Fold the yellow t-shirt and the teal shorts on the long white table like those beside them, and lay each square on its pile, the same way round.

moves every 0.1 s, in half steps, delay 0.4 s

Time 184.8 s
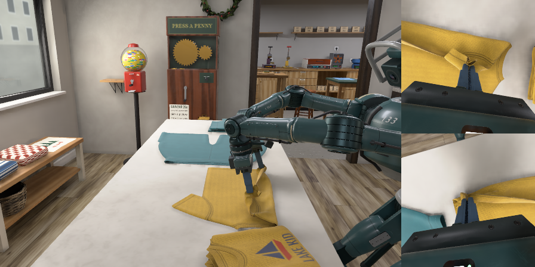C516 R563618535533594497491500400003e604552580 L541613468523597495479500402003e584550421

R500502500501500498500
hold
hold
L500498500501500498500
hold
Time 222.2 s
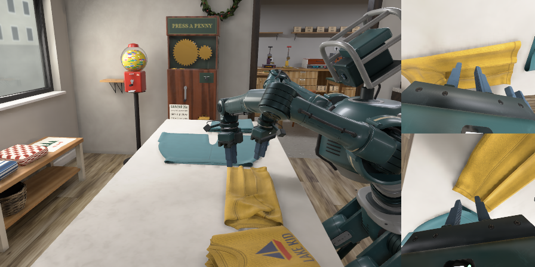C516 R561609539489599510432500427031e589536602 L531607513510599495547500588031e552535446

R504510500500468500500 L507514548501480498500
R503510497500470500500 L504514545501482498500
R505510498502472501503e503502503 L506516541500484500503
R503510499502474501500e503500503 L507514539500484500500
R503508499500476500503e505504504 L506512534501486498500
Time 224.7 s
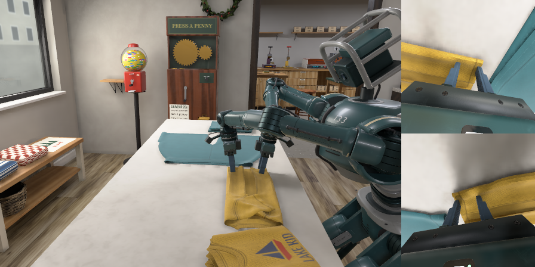C516 R563624537484599502490500401038e589546606 L536624540515599499510500600037e558556473

hold
R498506499498498499497 L501504498500500500497
R499506497498498499492 L499504497500500500504
R500506496500500500500 L500504496498500499506
R500506496500500500496 L500504496498500499505
R500506496 L500504496
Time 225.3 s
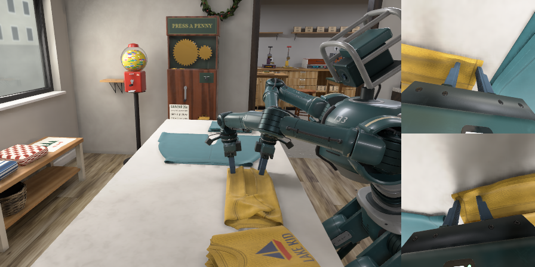C516 R563625537484599502490501401038e588547605 L536625540515599499510500600036e557556473

R500506496500500500496 L500504496500500500496
R500506496 L498504493
R501506496498500499495 L498504493498500499496
R501506496
R500506496500500500496 L500504496500502500495
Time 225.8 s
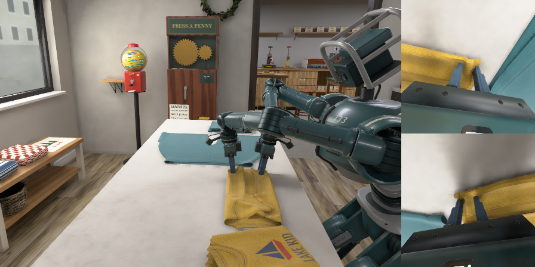C516 R563624536484599502490500400023e587547605 L536625539515599499510500600023e557556473

R500506494 L500504494
R500506496500500500493 L500504494498500499493
R500506494498500499493 L498504493498500499493
R500506494 L499504491
R500506494
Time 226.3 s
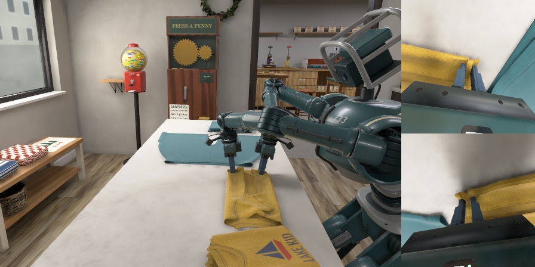C516 R563625535484599502490500400015e586546604 L535625538515599499510500600014e556555471

hold
hold
hold
R501494498501500498500 L499494497500500500500
R501484496503500499500 L500482496503500499500
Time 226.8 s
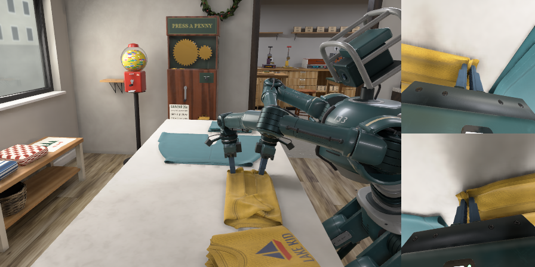C516 R563624534484599502490500400007e585546603 L535625537515599499510500599008e555555469

R500474494504500500500e496476488 L501470492
R499466491504500500500e497470486 L499464491504500500500
R497462490504500500500 L498462489504500500500
R498460489504500500500 L499460487504500500500
R499460485504500500500 L500460483504500500500
R499458480506500500500 L499458480505500498500
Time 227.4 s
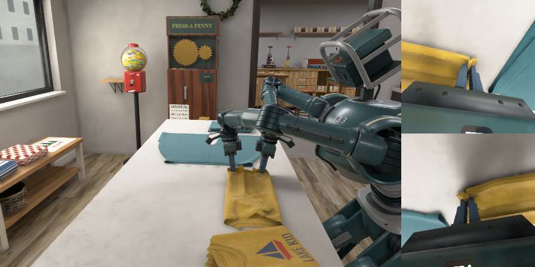C516 R563621533484599503490502400006e584544601 L535621536515599500510499599008e554552467

R498458478507500498500 L498458478507500498500
R497460473507500498500 L497458473507500498500
R497460469509500499500 L498456467509500499500
R497458463509500499500e482460446 L497458463509500499500
R497460458509500499500 L495460457509500499500
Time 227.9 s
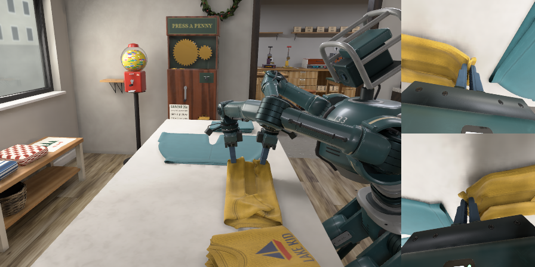C516 R562611530485599507490505401006e583536596 L535611532515599504510495599008e553545460

R496464455509502499500 L496464455509500499500
R494474453509500499500 L496472454509500499500
R495480451509500499500 L497480452509500499500
R497486452509500499500 L495486451510502497500
R496490454509500499500 L494488453510502497500
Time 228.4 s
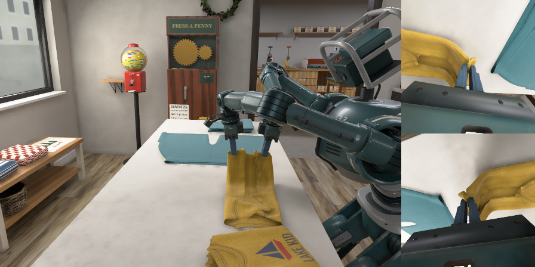C516 R561599520486598515491514401006e578527584 L534599522516598512510486599007e551538445

R494492455509500499500 L496492454507500498500
R496492454508500501500 L496492454507500498500
R496494454508500501500e496488438 L496494455507500498500
R496496455506500500500 L495496457507500498500
R496498460504500500500 L496496460506500500500
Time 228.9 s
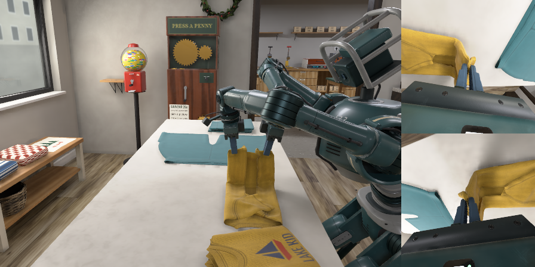C516 R560593507487596524490523403006e572523566 L533593509518596521510477597007e550536428

R496498464504500500500 L497498463506500500500
R497498469506500500500 L498498467504500500500
R497500473504500500500 L497500473503500499500e508500473
R498500484 L499500485503500499500e506498485
L500500496
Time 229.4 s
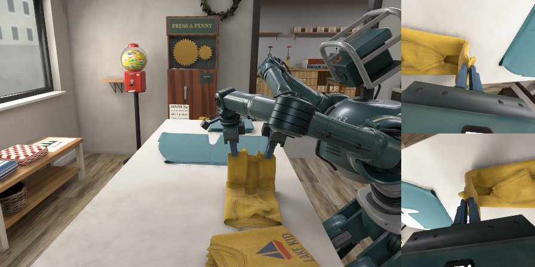C516 R559592495487594530490529405006e570521550 L532592497518594528510470595007e552538413

hold
hold
hold
R499500502 L497500501
R499500504 L496500505 B499502500
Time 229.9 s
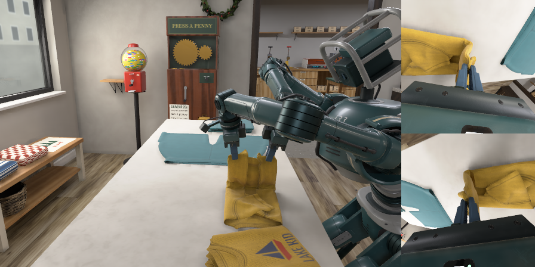C516 R558591489487593533490532406006e570522543 L531591492518593531509467594007e554538407

R495500507 L497500507 B497503500
R494500510 L495500509 B496505500
R492500514 L492500514 B496506501
R490500515 L490500515 B495507501
R489500517 L489500517 B494508500
R490500520 L490498522 B493509500
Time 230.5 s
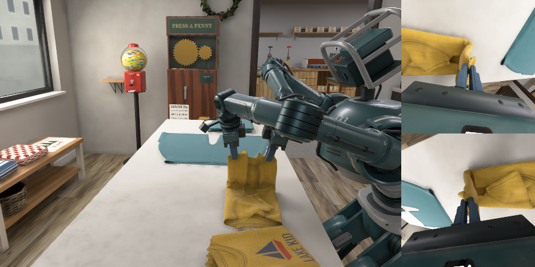C516 R558591489487593533490532406006e570522543 L531591492519593530509468594007e554538408

R487500523 L487500523 B492510501
R484500524 L486500525 B492511501
R486500527 L486500527 B491512501
R486500527 L483500528 B491512501
R484500526 L483500528 B490512501
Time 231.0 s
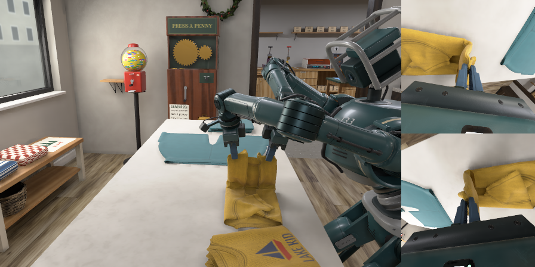C516 R558591489487593533491532406006e573522543 L531591492519593530509468594007e555539408

R483500528 L483500528 B490513500
R482500530 L484500530 B490513500
R482498530 L484500530 B490513501
R483498528e507496522 L482500530 B490513501
R484500526 L484500526 B491512501
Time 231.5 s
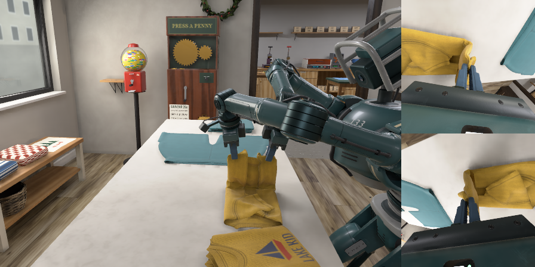C516 R558592489487593533491532406006e577523543 L531591492518593530509468594007e557540409

R484500526 L486500527 B491512501
R486500527 L486500527500502500500 B491511501
R487498523 L486500525 B492511500
R488500521 L488500521 B493510500
R488500521 L488500519 B493509501
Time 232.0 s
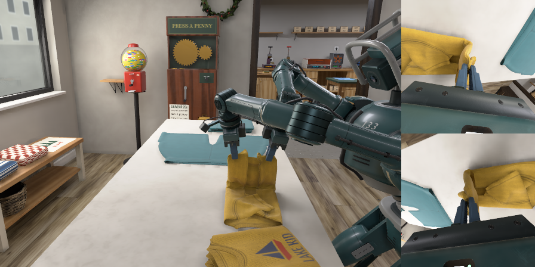C516 R558591489487593533491532406006e582523542 L531591492518593531509468594007e561541412

R489500517 L489500517 B494508501
R492500514 L492500516 B495506500
R493500512 L493500512 B496505500
R494500510 L495500509 B497504500
R496500505 L498500506 B498503500
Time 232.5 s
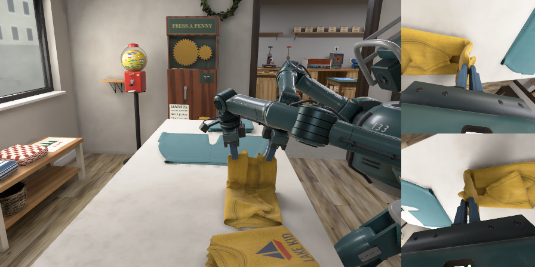C516 R558591489487593533491532406006e587524541 L531591492519593530509468594007e565543414

L497500503
R499500502500502500500
L499500502
hold
hold
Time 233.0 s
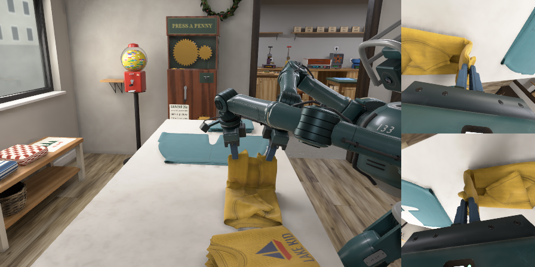C516 R558591489487593533491532406006e589525541 L531591492519593530509468594007e567544416

R500500500
hold
R499502491502500501500 L499502491502500501500
R499506480504500500500 L497506480504500500500
R498508467505500498500 L497508469507500498500
R497512463507500498500 L497512463507500498500
R497516458509500499500 L497514458507500498500
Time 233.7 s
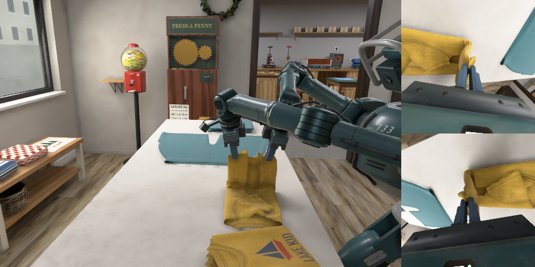C516 R558591490487593533491532406006e589525541 L531591492519593530509468594007e567544416

R496518455509500499500 L496518455509500499500
R494520453509500499500 L494520453509500499500
R495522451509500499500 L496524449509500499500
R496526449509500499500 L495526451509500499500
R497528452509500499500 L495528451509502499500
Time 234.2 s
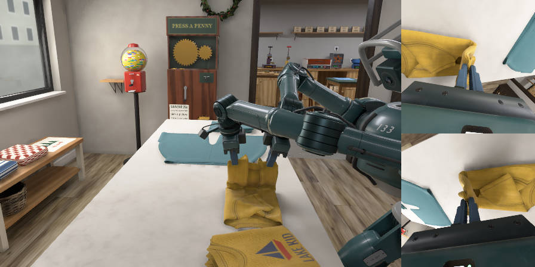C516 R558594481488591539491538408006e585526529 L530594484519592535509462592007e565546404

R496532454508500501500 L494530453509502499500
R496534455508498501500 L494534453509500499500
R495534457506498500500 L495536457507500498500
R496534460506500500500 L496534460507500498500
R496532464506500500500 L498532467507500498500
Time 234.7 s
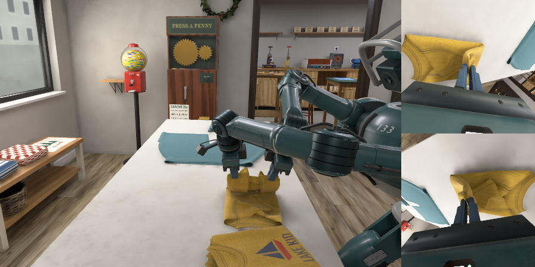C516 R556600469490588546491545411006e581531511 L529600472520588543509455589007e565551389

R497532469504500500495 L497532469506500500500
R499528476504500500500 L497528475504500500500
R499524480 L499524480503500499500
R499516487 L499514487
hold
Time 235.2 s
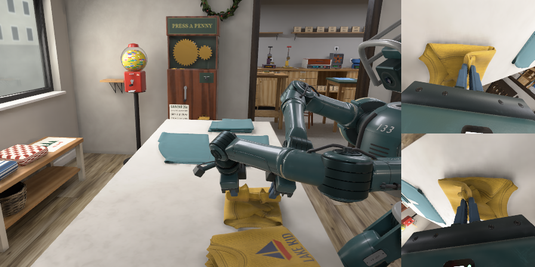C516 R555610457489584553492552415006e581540496 L528610459521584550508448585007e568558377

L500502500
hold
R500500500502500501500 L500500500
L500500500502500501500
hold
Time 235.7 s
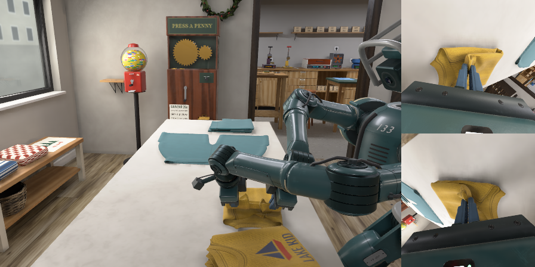C516 R555615452490583555492554416004e581545490 L527615455521583552508446584007e569561374

hold
hold
hold
hold
hold
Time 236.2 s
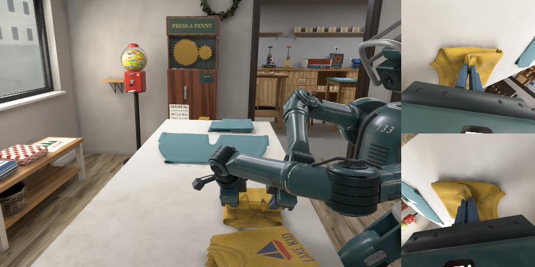C516 R555615452489583555492554417004e581545489 L527615455521583552508445583007e569562373

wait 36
R500502500 L500502500
R501506498 L499506497
R500510496 L500510496
R500512496 L500512496
R500510496 L499510497
R499508497 L499508497
hold
hold
hold
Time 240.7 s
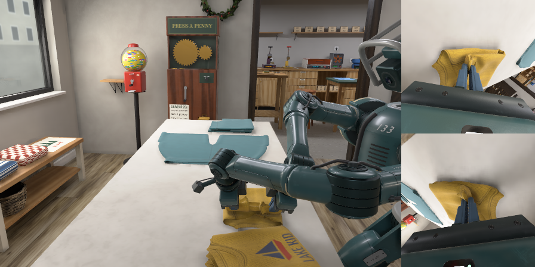C516 R555617452489583555492555417004e581546489 L527617454521583552509445583007e569563373

R500500500501500498520 L500500500500500500517
hold
R501500498500500500500
hold
R502500501
hold
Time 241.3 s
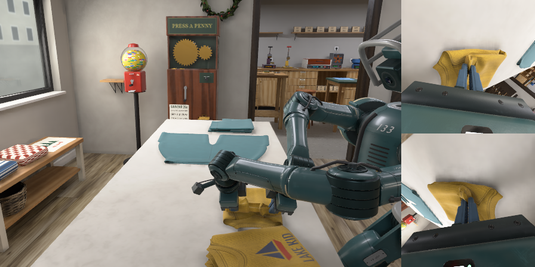C516 R554618451490583555492555417007e581547488 L527618454521583552509445583007e569563373

hold
R498498495497500501500 L500498496498500499500
R498494489494500500500 L500496489494500500500
R498490484492500499500 L498492484491500501500
R498490482491500501500 L498488482491500501500
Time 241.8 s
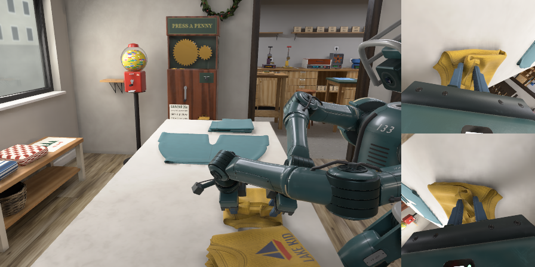C516 R555618451490583555492555417024e581547488 L527618454521583552509445583024e569563373

R498488482489500502500 L498486482489500502500
R499484485487500501500 L500484483487500501500
R499482491487500501500 L499480491487500501500
R500480496485500501503 L500480496484502502503
R502478501482500502500 L499478497483502504500
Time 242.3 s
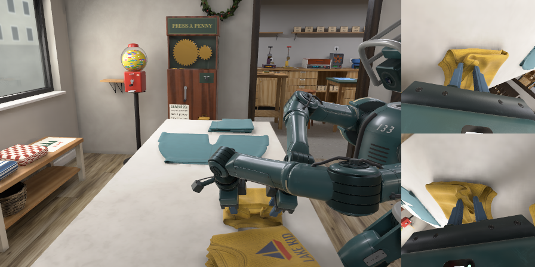C516 R554616448490586551492550414024e581546488 L527616451521585548509450586024e569561373

R503476503482500502500 L500476500483504506500e495464524
R504474506482500502500 L499474502483504506500
R504474506482500502500 L499474504483504506500
R505476510485500501500 L499476504483502504500
R506476513487500499503 L500476506486502503503
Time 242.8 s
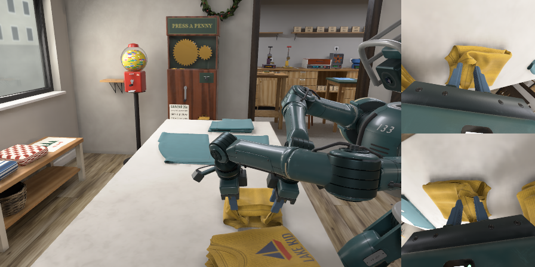C516 R554611446488592538491537408027e580542495 L527611448519592535510462592027e569555375

R504478512487500499500 L500478506488502504500
R504482512489500500500 L500482506490502503500
R503490508 L500490504493502502500
R501496503497500501500
hold
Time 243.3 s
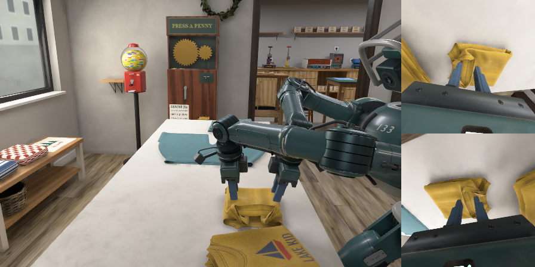C516 R555605448487596525491524403027e580536507 L526605449515596521515476596028e568547382

hold
R499504508497500501496 L502502511496500499496
R499508519493500502489 L504506523493498497489
R500512528489500502500 L507510533488496498500
R499514530487500501492 L506512534485496499492
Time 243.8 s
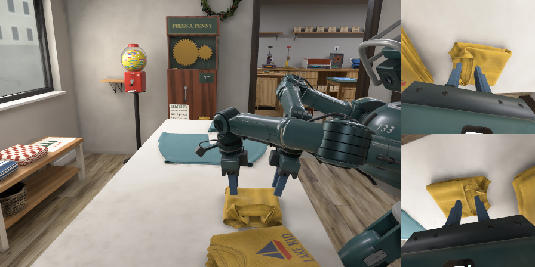C516 R556602450486597518491517402030e580535512 L526602450514598515516483597030e568544385

R499516530484500502500e502502556 L506516534485496499500
R499520530483500504495 L506520534484496496495
R498522527483500504500 L507522533482496495500
R500526523482500502495 L506526528482496497495
R500528517487500501500 L504528519485496499500
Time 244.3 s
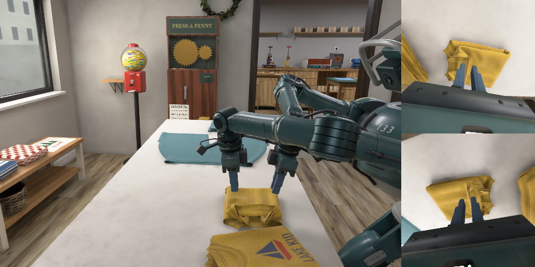C516 R556604455484598511490510401011e579536521 L528604456515599507514491599011e566544394

R499532513493500502500 L504530512492498499500
R499534508 L503534508496498499500
R499534508 L502536507
R498534506 L502538507
R499534504 L502536505
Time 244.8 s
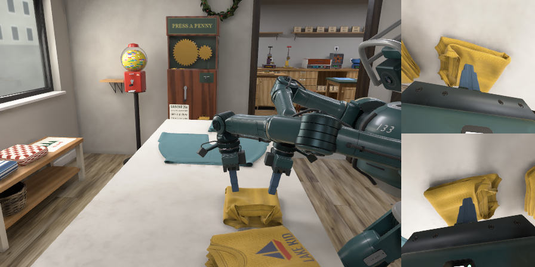C516 R556610462481598496490494401000e580539535 L529610464518598493510505599000e565547409

R499530502 L501530503
R500524500 L500526500
R500514500 L500516500
hold
hold
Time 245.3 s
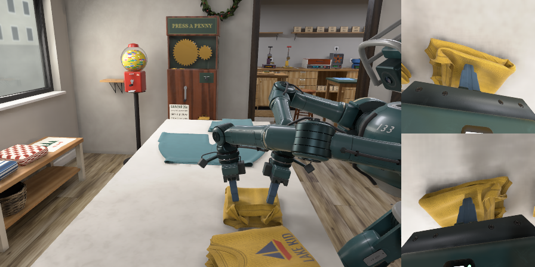C516 R555620464481598495490493401000e579544537 L530620466519598491510507599000e564552412

hold
R500502496500500500513 L500502496500500500513
R499500491500500500519 L499500491500500500519
R499500491 L498500489
R498502493500500500520 L497502490500500500523
R498502493 L498502493
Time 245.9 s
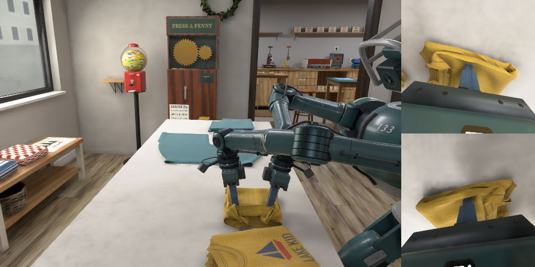C516 R555623464481598495490493401000e578545536 L530623466518598491510507599000e564554412

R499502491500500500511 L499500491500500500514
R500500489 L500500489
R498500489500500500511 L500502489500500500510
R498502489 L498502489
R500502489500500500511 L498500489500500500511
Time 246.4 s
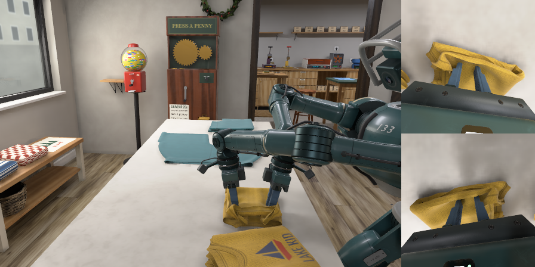C516 R555623461480598495490493401029e578546534 L530623464518598491510507599029e564553410

R500500489 L498500489
R498502489500500500510 L498502489500500500511
R498502489 L498502489
R500500489500500500511 L500500489500500500511
R500500489 L500500489
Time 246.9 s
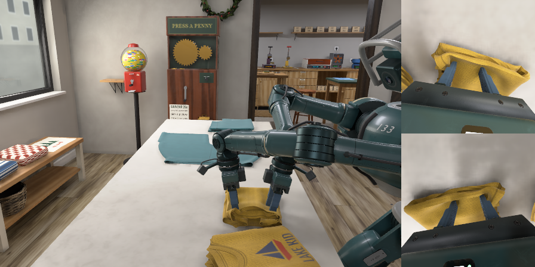C516 R555623458480598495490493401057e577546531 L529623461518598492510507599057e564553407

R498502489498500499511 L498500489498500499510
R498500489 L498502489
R498500489500500500510 L498502489500500500510
R499500487 L498502489
R501502487500500500510 L500500489500500500511
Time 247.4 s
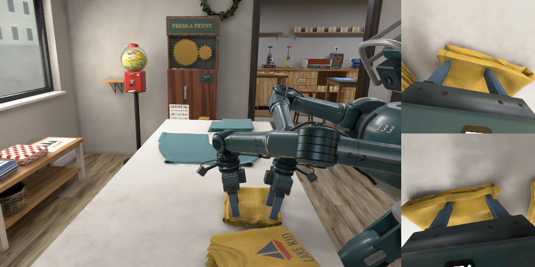C516 R555622456480598496490494401078e577546529 L529622458518598492510506599078e564552404

R500502489498500499500 L500500489
R497500490 L498500489
R499500491 L499502491
R500502494 L500502494
hold
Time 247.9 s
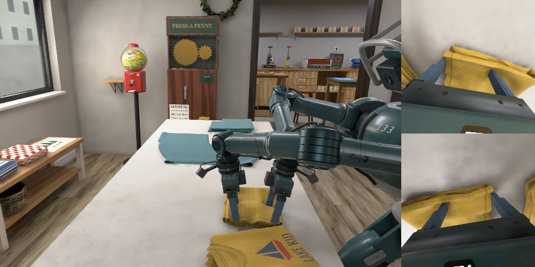C516 R554622452480598496490494401105e576546526 L529622455518598492510506599105e564552401

hold
hold
R500482496503500499500 L497482497502504501500
R500464494506500496500 L498462495504506501500
R500456494506500496500e507474488 L498454495506506502500
R501458498506500496500e508472490 L499460497507508503500
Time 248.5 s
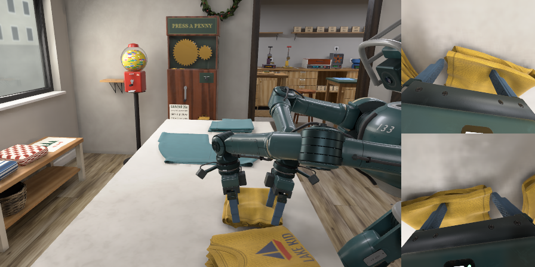C516 R554622451480598495490493401106e576547524 L529622453518598492510506599106e564552400

R502466501506502496500 L498468499507512503500
R504474501503504497497 L498474499506516502496
R503480508501506498500 L501482503504524501500
R504484517501510498495 L502486505504532501496e504488501
R507486526501512498500 L502486505503536503500
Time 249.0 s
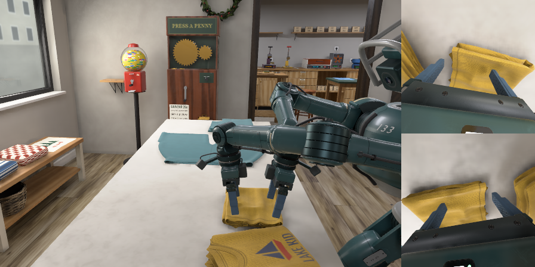C516 R554614450483599500490498400106e577542521 L528614452516599495515502599106e565548396

R508486535501510498497 L502486507503538503497
R511486545499510497500 L503488510504538501500
R513488550499512497500 L504490512504536501496
R513488556501512498500 L504490512503536503500
R514490563501510498495 L505490515503538503497
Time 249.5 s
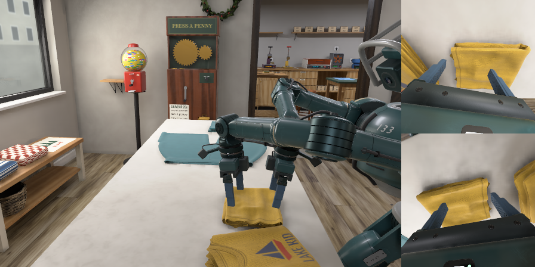C516 R556608453486599502483500401101e578539524 L528608453513599496539499592098e566545395

R515490568499510497500 L505490515503536503500
R516490570499510497500 L504492517503536503497
R516492570501510498500e530492563 L504492517504536501500
R515492572501512498496e533494564 L506492517504536501496
R514492574501512498500e537498566 L506494517503536503500
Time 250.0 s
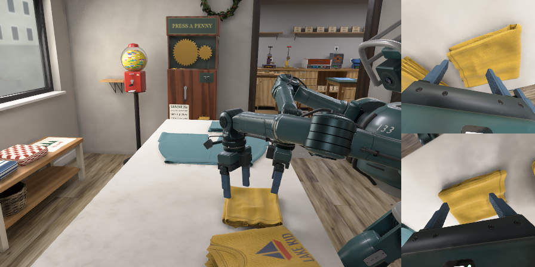C516 R559605467488599503473500404093e582536537 L529605456509599496569497573088e566544396

R517492573501510498497e540502564 L505494519503538503497
R516492570501510498500e543502561 L507494520504538501500
R515494568501512498500 L508496518504536501496
R514494563501512498500 L506498517503536503500
R514492559499510497495 L506498517503536503497
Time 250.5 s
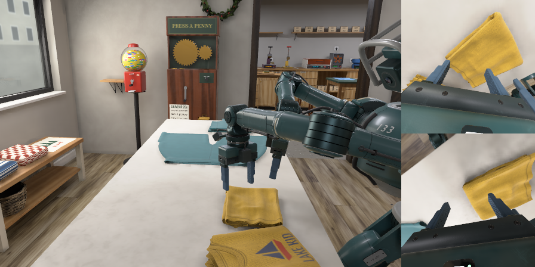C516 R563602485489599503464499407089e591535556 L531603460506600496588497548081e566543398

R512492554499510497500 L506498517504536501500
R509494549501510498500 L506498517504536501497
R508494541501510498500 L507500515501536503500
R508494535501510498496 L507500515501538503497
R508494531499510497500 L507500515500538500500
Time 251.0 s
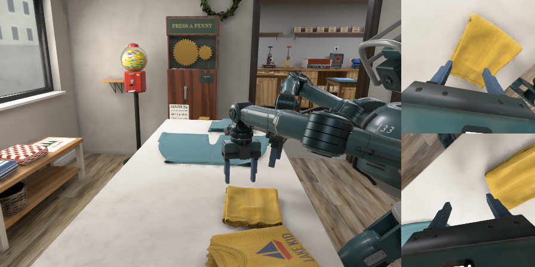C516 R568600505491600504454500411081e602537571 L533602466501600498599499511071e566544399

R508492531499508497500 L507502515500538500500
R508492531499508497500e526502516 L508502514500538500500
R508494531498508499497e530502518 L508502514500538500495
R506494530500510500500 L507504515500538500500
R506494530501510498500 L509506516500540500497
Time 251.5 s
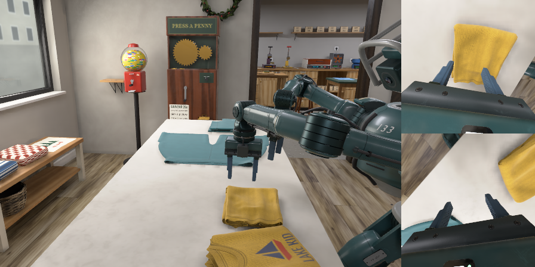C516 R570599515493600504447500415077e611540579 L534602470500600500598500479065e565545401

R506494528499508497500 L509506514500538500500
R507494526499508497496 L509506514498538499497
R505494526498508499500 L509506516498538499500
R505494526498508499500 L509508516500538500497
R506494524499508497500 L509508516500538500500
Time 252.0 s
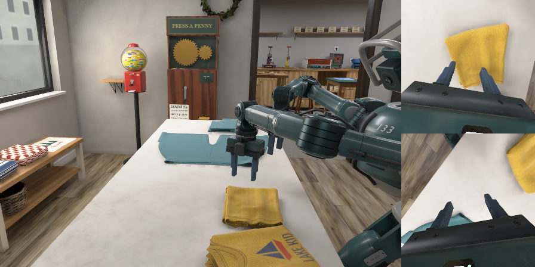C516 R572597524495600504440500420074e618542584 L536603474500600500584500446057e565546404

R504494523499510497496 L509510516500538500500
R505496521498510499500 L509510516500538500500
R505496521500508500500 L511510515500538500495
R504494519501508498500 L511510515500538500500
R502496516499508497496 L511512517500540500497e501502513
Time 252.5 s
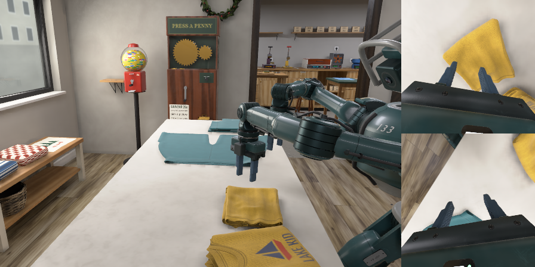C516 R574595531497600502433500425070e624545587 L539605478500600500556500417051e565548408

R503496514499508497500 L511514517500538500500
R503496514499508497500 L511514515500538500497
R502496511498510499500 L511514515500538500500
R503498510498508499500 L511514517500536500500
R502498505 L506508511500522500500
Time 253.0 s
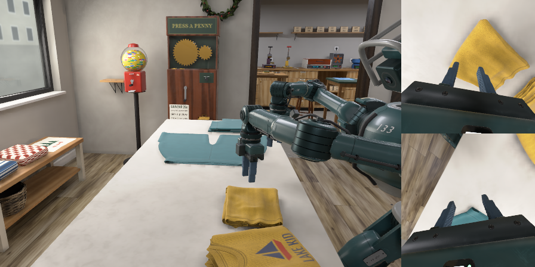C516 R575594536498600501428500431062e628547589 L542607482500600500526500403043e565550411

R499498502500502500500
R500500500
hold
hold
R500500500 L501504503
